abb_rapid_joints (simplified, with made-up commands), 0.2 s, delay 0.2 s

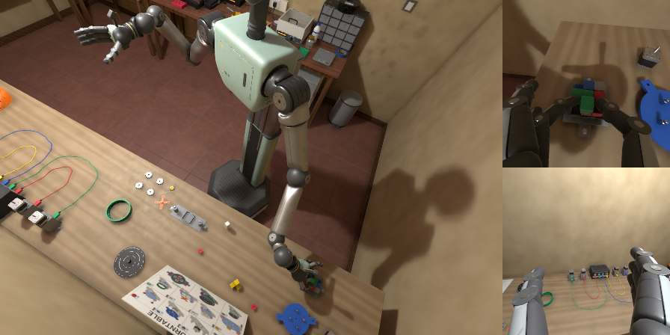R joints -6 37 52 140 -63 -16 161, 512 -396 577, 98 19 -7, 20 -97 14, 126, tips 0 -75 145, 23 74 147, 0 74 147, -23 74 147. L joints -1 32 11 58 50 -68 142, 265 785 65, -34 68 -65, 90 43 -3, 25, tips 0 23 144, 23 -78 145, 0 -20 146, -23 -78 145. Torso joints 906. Base. Camera 623 587 1153, -40 -33 -86, -77 63 12
T_ROB_R: MoveAbsJ [-6.3,36.8,52.5,139.7,-63.5,-16.2,161.1], v10, fine, tool0;
T_ROB_R: g_MoveTo 126.1;
T_ROB_R: Set_thumb [0.0,-75.3,145.1];
T_ROB_R: Set_index [23.0,73.6,146.7];
T_ROB_R: Set_middle [0.0,73.6,146.7];
T_ROB_R: Set_ring [-23.0,73.6,146.7];
T_ROB_L: MoveAbsJ [-0.8,32.0,11.5,58.3,50.3,-67.5,142.0], v10, fine, tool0;
T_ROB_L: g_MoveTo 25.3;
T_ROB_L: Set_thumb [0.0,23.2,143.9];
T_ROB_L: Set_index [23.0,-77.9,144.9];
T_ROB_L: Set_middle [0.0,-19.8,146.3];
T_ROB_L: Set_ring [-23.0,-77.9,144.9];
Set_torso [906.2];
Set_base [0.0,0.0,0.0];

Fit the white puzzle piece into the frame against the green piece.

T_ROB_R: MoveAbsJ [-6.3,36.8,52.7,139.8,-63.5,-16.1,161.2], v10, fine, tool0;
T_ROB_L: MoveAbsJ [-14.0,34.6,8.2,80.2,57.3,-73.4,135.8], v500, fine, tool0;
T_ROB_L: g_MoveTo 31.3;
T_ROB_L: Set_thumb [0.0,25.6,145.0];
T_ROB_L: Set_index [23.0,-100.9,130.8];
T_ROB_L: Set_middle [0.0,-22.7,146.3];
T_ROB_L: Set_ring [-23.0,-100.9,130.8];
Set_base [0.1,0.0,0.0];
